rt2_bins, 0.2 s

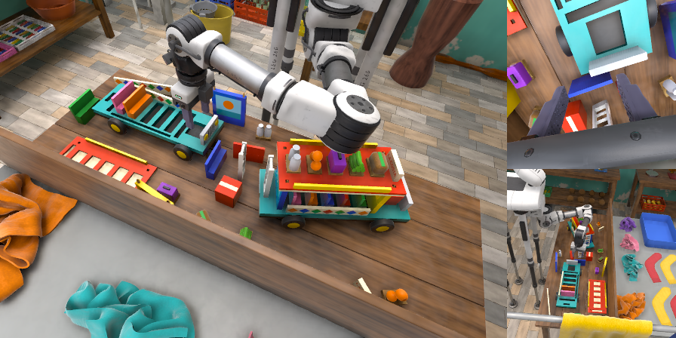R 518 -262 176, 0 0 -100, -98 18 0, 60. Base. Camera 994 21 721, -55 -13 -82, -32 94 6

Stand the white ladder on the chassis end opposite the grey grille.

0 133 150 129 129 128 156 116 128 128 128
